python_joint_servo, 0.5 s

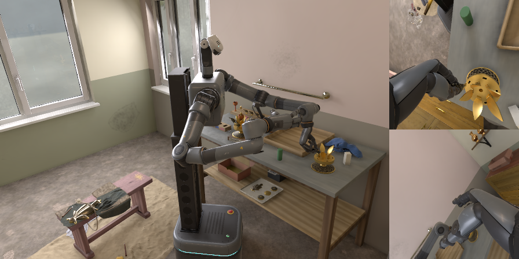R joints -22 51 36 111 -50 56 -154, 440 -343 456, 20 98 -6, 98 -20 -2, 96, tips 17 -10 123, 28 100 125, 6 105 125, -18 104 121. L joints 61 12 -43 56 -125 80 50, 633 -77 140, 69 -10 -71, 71 27 65, 0, tips 16 -40 123, 24 -54 125, 6 -53 124, -14 -43 56. Torso joints 663. Base. Camera 307 -1579 933, -20 89 -41, 98 19 -7
right.servo_j([-0.380, 0.886, 0.629, 1.944, -0.877, 0.969, -2.686])
right.gripper.move(0.096)
right.move_thumb(0.017, -0.010, 0.123)
right.move_index(0.028, 0.100, 0.125)
right.move_middle(0.006, 0.105, 0.125)
right.move_ring(-0.018, 0.104, 0.121)
left.servo_j([1.058, 0.216, -0.757, 0.980, -2.179, 1.389, 0.878])
left.gripper.move(0.000)
left.move_thumb(0.016, -0.040, 0.123)
left.move_index(0.024, -0.054, 0.125)
left.move_middle(0.006, -0.053, 0.124)
left.move_ring(-0.014, -0.043, 0.056)
torso.move(0.663)
base.move(0.000, 0.000, 0.000)

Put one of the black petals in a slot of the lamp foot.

right.move_thumb(0.017, -0.011, 0.122)
right.move_index(0.029, 0.104, 0.124)
right.move_ring(-0.018, 0.105, 0.121)
left.servo_j([1.051, 0.225, -0.753, 0.975, -2.170, 1.386, 0.862])
left.move_thumb(0.020, -0.064, 0.113)
left.move_index(0.023, -0.039, 0.119)
left.move_middle(0.006, -0.043, 0.119)
left.move_ring(-0.013, -0.043, 0.056)
